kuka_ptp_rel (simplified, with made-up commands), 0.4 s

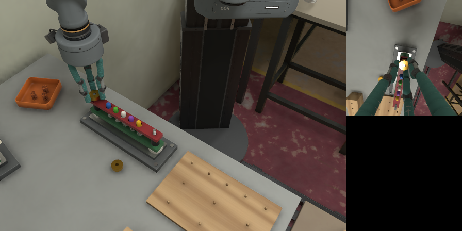R joints 8 64 44 101 -10 40 172, 336 -391 110, 1 0 -100, -97 -26 -1, 29. Torso joints 840. Base. Camera 940 -192 737, -64 2 -77, 3 100 0

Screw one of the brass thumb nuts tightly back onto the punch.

PTP_REL {A1 0.00, A2 -0.16, A3 0.00, A4 0.03, A5 -0.11, A6 -0.02, A7 0.14}
GRIP(39.7)
